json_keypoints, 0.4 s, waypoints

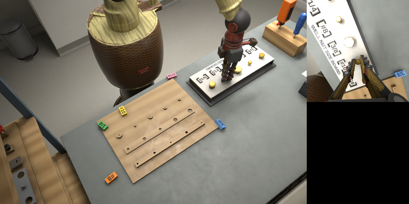R 502 265 72, -1 0 -100, 97 -25 -1, 17. Base. Camera 1026 -256 891, -55 19 -81, 45 89 -9
{"arm": {"points": [502.9, 264.5, 191.5, 484.4, 269.4, 71.7, 519.8, 260.3, 71.4]}, "base": [0.0, 0.0, 0.000]}

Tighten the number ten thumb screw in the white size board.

{"arm": {"points": [503.5, 265.1, 192.7, 486.2, 283.7, 72.6, 520.6, 245.4, 72.8]}}
